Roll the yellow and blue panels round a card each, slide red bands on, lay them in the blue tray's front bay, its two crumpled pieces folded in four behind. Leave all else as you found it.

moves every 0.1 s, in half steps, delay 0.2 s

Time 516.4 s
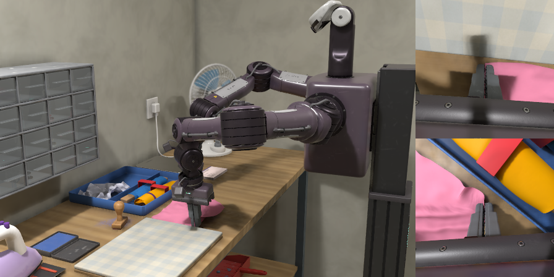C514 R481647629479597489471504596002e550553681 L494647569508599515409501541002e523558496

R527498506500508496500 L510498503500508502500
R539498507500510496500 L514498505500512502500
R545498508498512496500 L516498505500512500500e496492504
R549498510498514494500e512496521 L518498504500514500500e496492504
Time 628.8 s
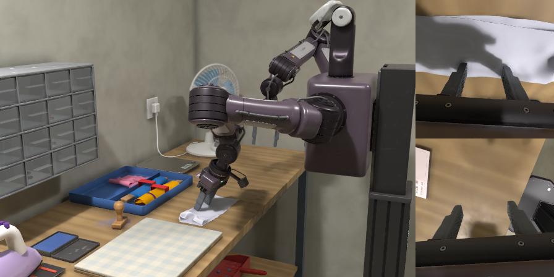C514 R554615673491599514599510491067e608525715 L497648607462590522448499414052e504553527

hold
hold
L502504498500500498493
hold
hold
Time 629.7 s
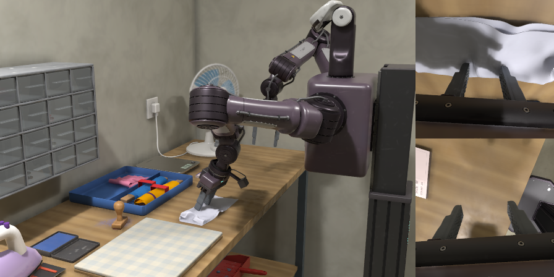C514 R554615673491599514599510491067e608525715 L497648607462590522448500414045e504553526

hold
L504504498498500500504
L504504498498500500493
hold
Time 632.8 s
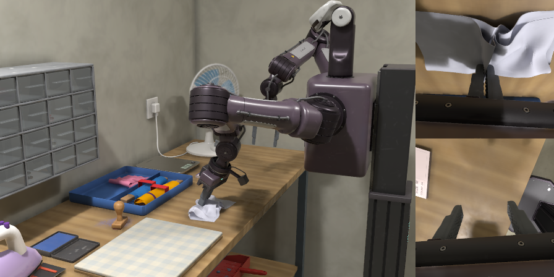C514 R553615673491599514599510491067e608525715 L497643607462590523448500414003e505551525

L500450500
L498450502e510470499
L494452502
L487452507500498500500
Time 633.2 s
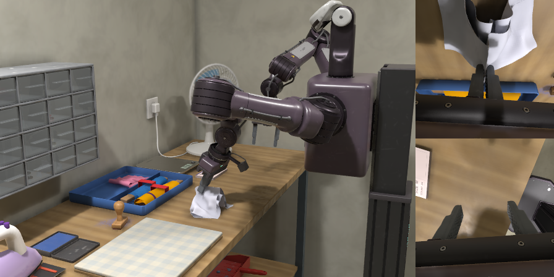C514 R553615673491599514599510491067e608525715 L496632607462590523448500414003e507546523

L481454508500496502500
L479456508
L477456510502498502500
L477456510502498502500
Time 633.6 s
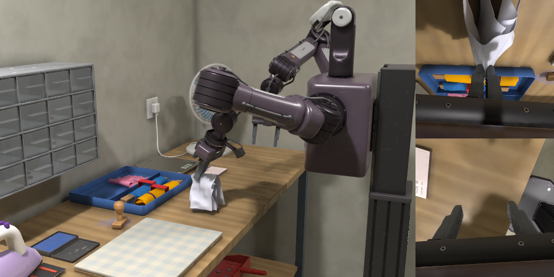C514 R553615673491599514599510491067e608525715 L492622608461589522450500413003e509542523

L481462508500498504500
L486472505
L494484502
hold
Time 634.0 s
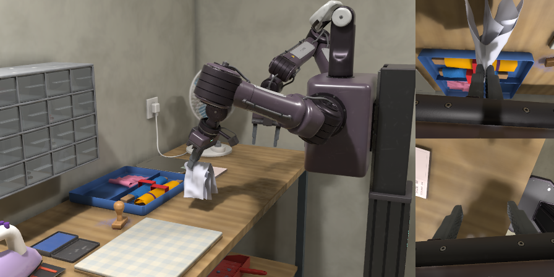C514 R553615673491599514599510491067e608525715 L488614610459589522451499413003e510539523

hold
L502500498502500500500
hold
hold
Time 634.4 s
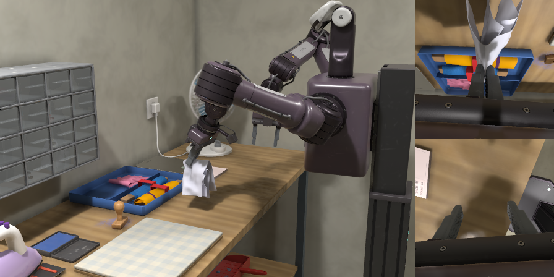C514 R553615673491599514599510491067e608525715 L488614610459589523451500413003e510539523

L502498500
hold
hold
hold
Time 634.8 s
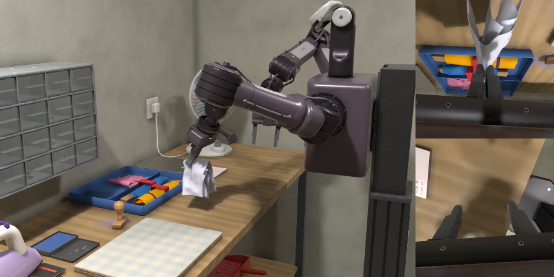C514 R553615673491599514599510491067e608525715 L488614610459588523451500413003e510539523

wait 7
Le492518501
Le488528503
L494500501496500502500
L486498505494500504500
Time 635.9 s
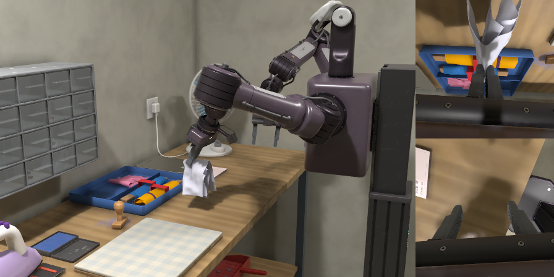C514 R554615673491599514599510491067e608525715 L488614610459588523451500413003e509542523

L471496512489498509500
L454494520483498513500
L444492525481500516500
L440490525479500516500
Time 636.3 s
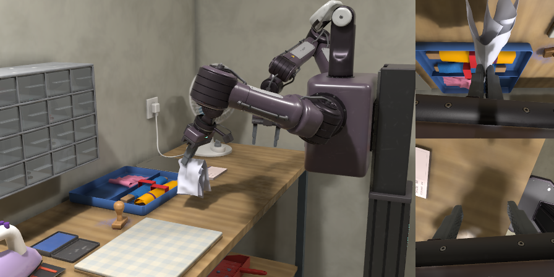C514 R554615673491599514599510491067e608525715 L481613613454587515452490413003e506540531

L438490523477498518500
L438488525477498518500
L438488525477498518500
L438488523479498518500e509488580
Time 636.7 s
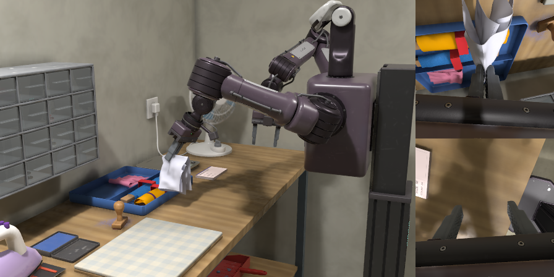C514 R553615673491599514599510491067e608525715 L467611619444583501455470416003e505538548

L436490525479500518500e513490579
L436488525477500518500e513500581
L438492523479500516500e512512575
L437498519483500513500e511518563
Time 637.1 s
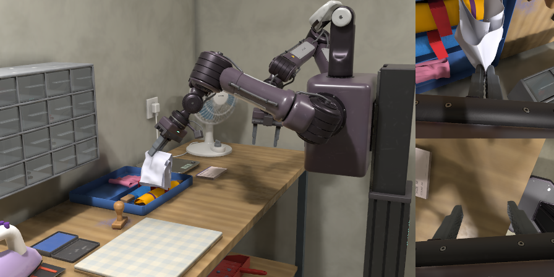C514 R554615673491599514599510491067e608525715 L452609625434574487461451422003e507536565

L435502518485502511500
L433502518487502511500
L435504516487502511500
L435504516487502511500
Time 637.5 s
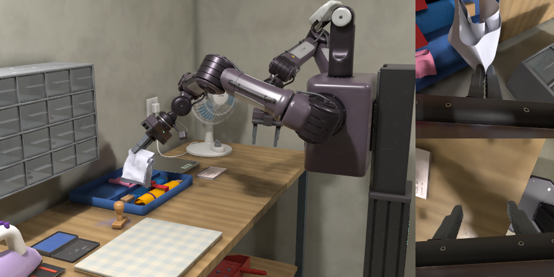C514 R554615673491599514599510491067e608525715 L438610630428566478465438429003e509541578

L435504516487504511500
L435504518487504511500
L447504515489502509500
L465504509493502507500
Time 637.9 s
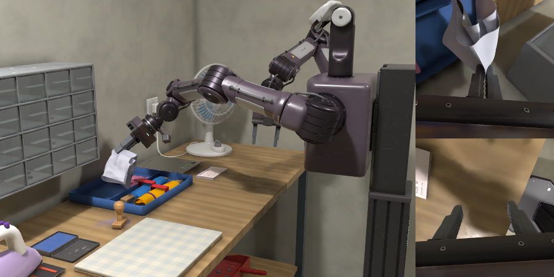C514 R554615673491599514599510491067e608525715 L423611634423557473469429437003e513551591

L476504504494502504500
L477498512496504504500e527564540
L479500510496502504500e538572547
L481522488496498502500e522552526
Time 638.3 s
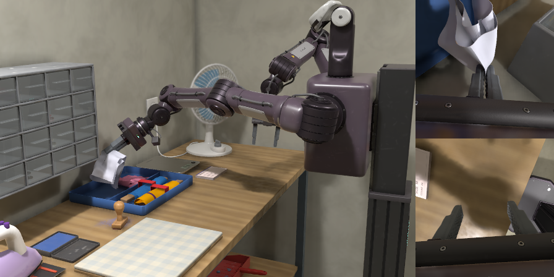C514 R554615673491599514599510491067e608525715 L415611638420553472470425441003e518562600

L483534485e502528500
L481532488e487516487
L485526491500500500500e487514485
L491518493e487512487
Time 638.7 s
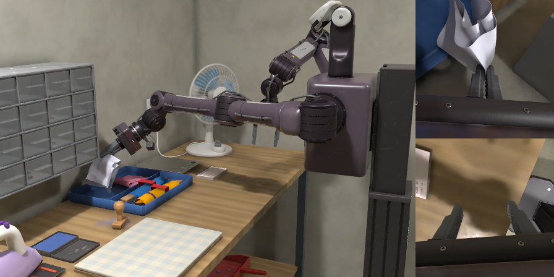C514 R554615673491599513599510491067e608525715 L411617637420552470472423442003e520570603

L498508496
hold
L505498494
hold
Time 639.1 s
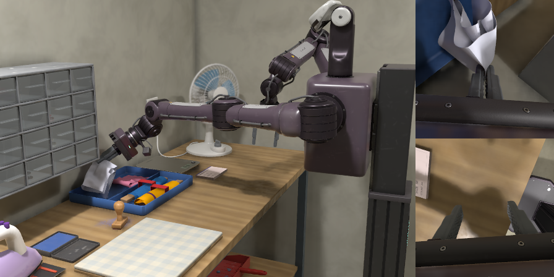C514 R554615673491599513599510491067e608525715 L409620637420552470472423442003e519571601

hold
hold
hold
hold
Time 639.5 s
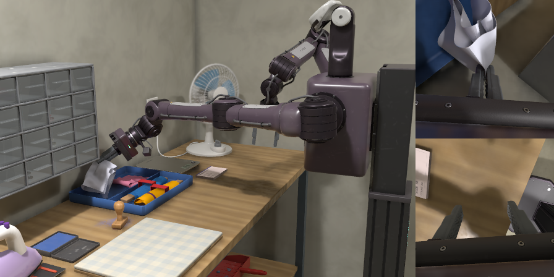C514 R554615673491599513599510491067e608525715 L409620637420552471471423442003e519571601

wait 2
L505502494
L505506494e491506489
L505508494e487508485
L506508496500500500500e489510485
L506508496e493510491
R502498498 L506506496e495508492
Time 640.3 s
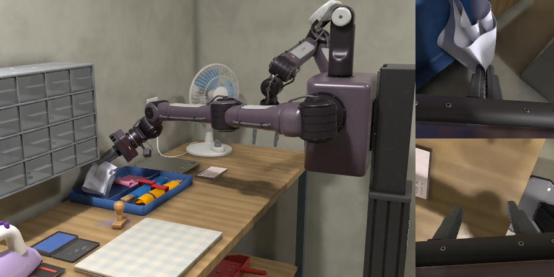C514 R554615673491599513599510491067e608525715 L409622637420552470472423442003e516573599

L508506497e496508494
L508508499e498510496
L510508503e502510502
L512506505e504510502
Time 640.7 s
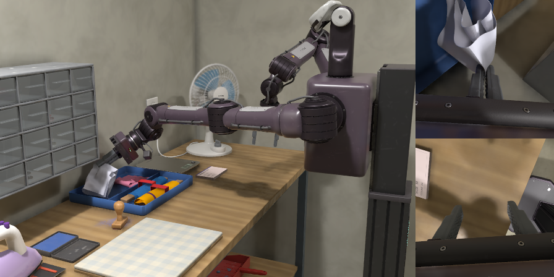C514 R554615673491599513599510491067e608525715 L409624637420552470472423443003e515574597

L513506509e504512502
L513508509e504512504
L513512509502500500500e506512505
L513516509504500498500e506514503
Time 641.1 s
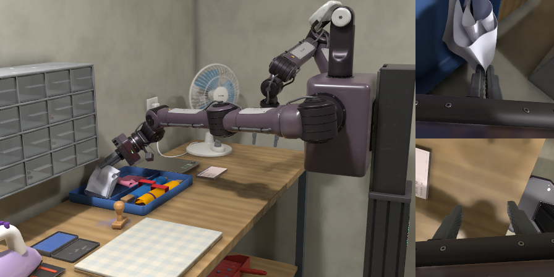C514 R554615673491599514599510491067e608525715 L411626640420552470472423442003e515576597

L513518507506500498500e504514502
L513518507508500497500e502512500
L511518507508500497500e500514498
L511520507510500495500
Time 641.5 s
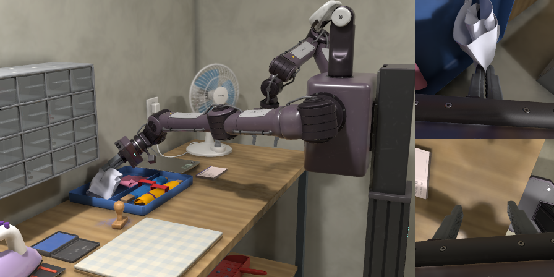C514 R554615673491599513599510491067e608525715 L413630643421554472471426440003e516578597

hold
L508502497
hold
hold
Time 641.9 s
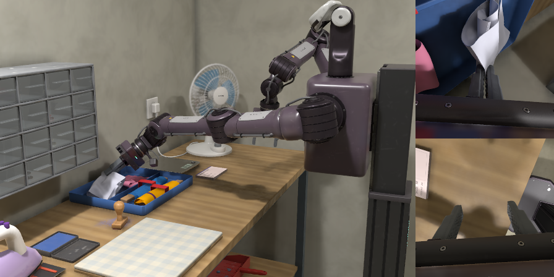C514 R554615673491599513599510491067e608525715 L414633645422558475469430436003e516580596

L503496494
hold
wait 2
L506502498504500498500
L508506499510500495500e493510485
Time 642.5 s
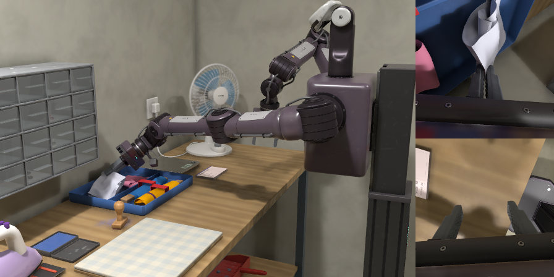C514 R554615673491599513599510491067e608525715 L414633645422558475469430436003e516580596

L510508501512500495500e482512477
L508510499515500493500e486512477
L508514501517500491500e491508485
L508514501519500490500e493506487
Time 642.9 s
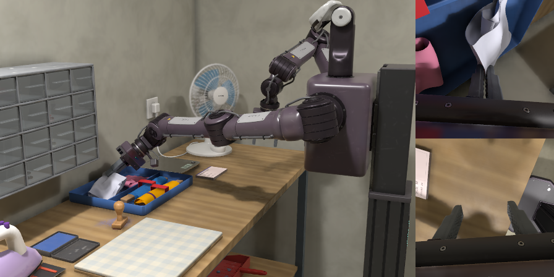C514 R554615673491599513599510491067e608525715 L415635646424562479467435432003e513582592

L508516503521500490500
L508518503521502490500
L508518501521500490500
L508518501521500488500
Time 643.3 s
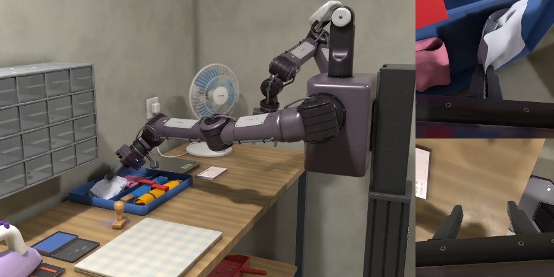C514 R554615673491599513599510491067e608525715 L415639648429570489462449423003e510584587

L506514501519500488500
L504512500517500491500
L504508500515500493500
L504506500514500495500
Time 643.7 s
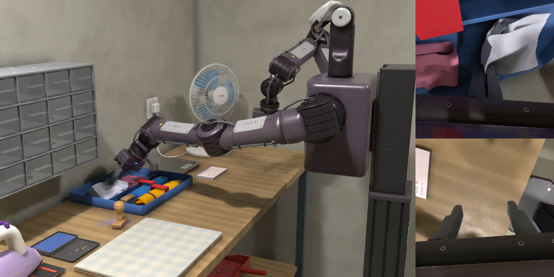C514 R554615673491599514599510491067e608525715 L416643649435576499459464416003e509586583

L504504498512500495500
L504504496510500495500
hold
hold
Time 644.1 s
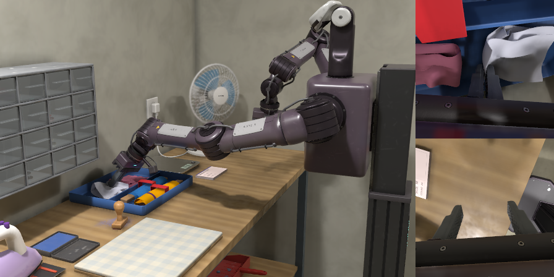C514 R554615673491599514599510491067e608525715 L416644649438578507458474413003e508588580

hold
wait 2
L504498498502500500513
hold
L502500496
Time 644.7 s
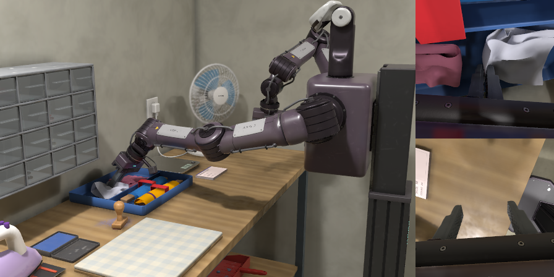C514 R554615673491599513599510491067e608525715 L416645649439579508457475413003e508588580

hold
hold
hold
hold
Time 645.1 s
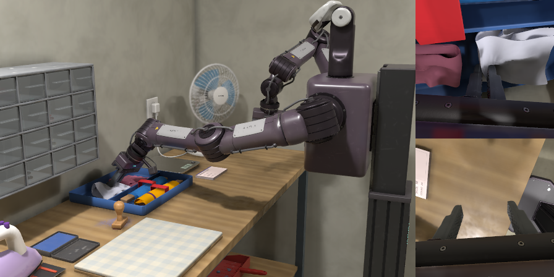C514 R554615673491599514599510491067e608525715 L416645649439579508457476413016e508588580

hold
hold
hold
hold
hold
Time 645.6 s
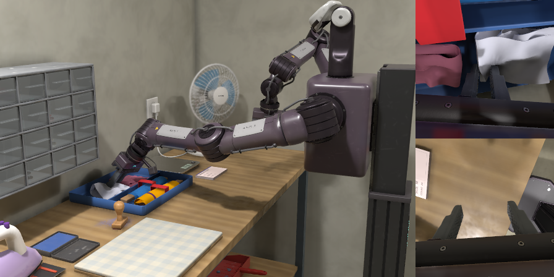C514 R554615673491599514599510491067e608525715 L416645649439579508457476413016e508588580

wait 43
L504498498
L506498499
L506500501
L506500503
L506500505
L506498505
L506498501
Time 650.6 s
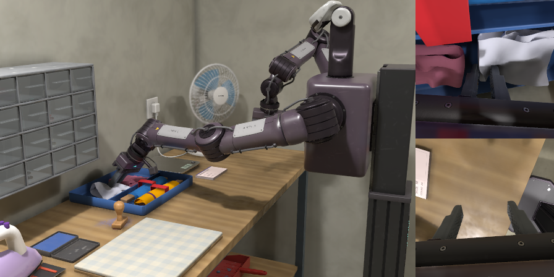C514 R554615673491599514599510491067e608525715 L417645650439579508457476413016e509588581

hold
hold
hold
hold
L504498496
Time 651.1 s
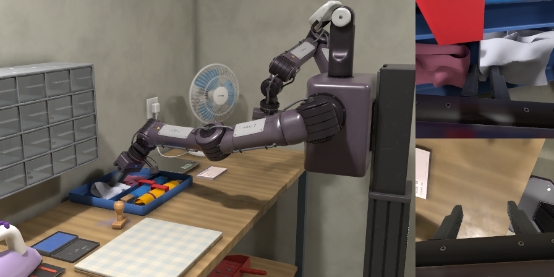C514 R554615673491599514599510491067e608525715 L417645651439579508457476413016e509588582

L503498494
hold
hold
hold
L506488496
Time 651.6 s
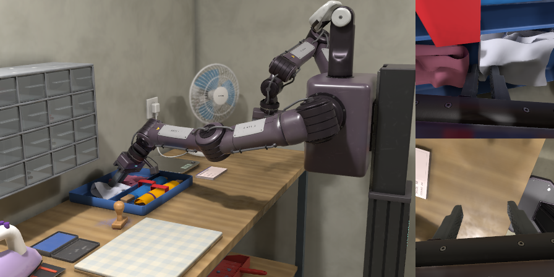C514 R554615673491599514599510491067e608525715 L417645651439579508457476413016e509588581

L508476495500500500507
L511460493502500498500
L515448491502500496524
L519442484503500492500
